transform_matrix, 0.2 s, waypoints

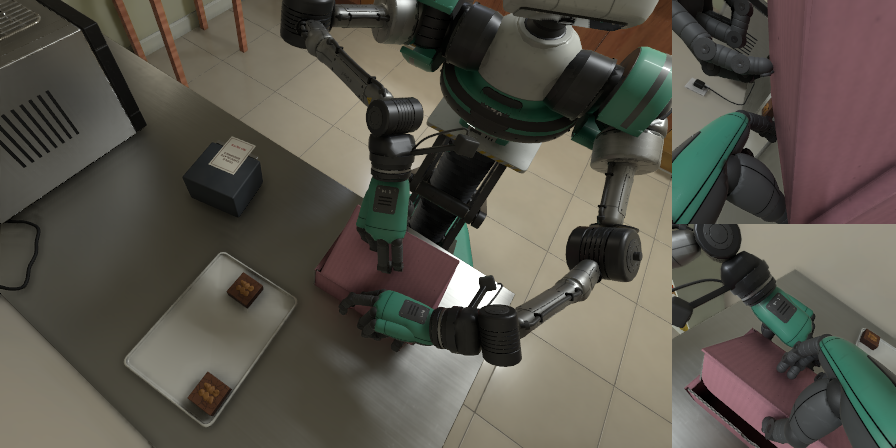R 530 -11 1039, -16 27 -95, 96 27 -8, 53, tips 15 13 124, 24 81 126, 6 81 125, -10 40 66, -21 39 59. L 643 20 948, 27 -24 -93, 0 97 -24, 96, tips 15 9 124, 23 -102 125, 6 -102 125, -10 -40 67, -21 -39 59. Base. Camera 851 20 1586, -46 -22 -86, -56 83 8
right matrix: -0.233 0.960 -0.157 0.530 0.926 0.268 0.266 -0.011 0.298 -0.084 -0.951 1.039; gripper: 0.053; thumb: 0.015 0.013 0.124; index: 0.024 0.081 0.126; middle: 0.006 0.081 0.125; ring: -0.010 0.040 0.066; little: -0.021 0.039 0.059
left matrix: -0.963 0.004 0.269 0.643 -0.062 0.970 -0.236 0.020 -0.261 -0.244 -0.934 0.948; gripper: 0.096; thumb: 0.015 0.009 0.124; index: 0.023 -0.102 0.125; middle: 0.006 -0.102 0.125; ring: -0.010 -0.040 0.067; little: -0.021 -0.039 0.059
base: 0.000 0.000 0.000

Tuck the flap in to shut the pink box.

right matrix: -0.235 0.961 -0.148 0.532 0.926 0.268 0.267 -0.012 0.296 -0.074 -0.952 1.037; gripper: 0.038; thumb: 0.013 0.025 0.123; little: -0.021 0.040 0.060
left matrix: -0.963 0.013 0.269 0.642 -0.054 0.969 -0.240 0.018 -0.264 -0.245 -0.933 0.948; index: 0.026 -0.105 0.124; ring: -0.010 -0.040 0.066; little: -0.022 -0.039 0.060
